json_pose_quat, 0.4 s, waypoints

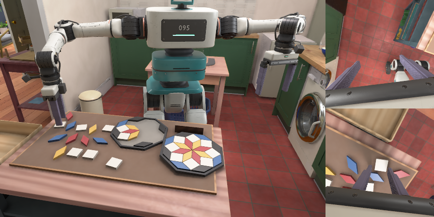R 324 -548 46, 0 1 -100, -100 -5 0, 51. L 350 360 166, 0 0 -100, 20 -98 0, 128. Base. Camera 1180 -199 545, -88 9 -48, 10 100 1
{"right": {"position": [0.324, -0.548, 0.046], "rotation": [0.003, -0.723, 0.691, 0.002], "gripper": 0.051}, "left": {"position": [0.350, 0.360, 0.166], "rotation": [0.002, 0.995, 0.100, 0.000], "gripper": 0.128}, "base": [0.000, 0.000, 0.000]}

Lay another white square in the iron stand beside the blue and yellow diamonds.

{"right": {"position": [0.321, -0.558, 0.043], "rotation": [0.002, -0.718, 0.696, 0.002]}}
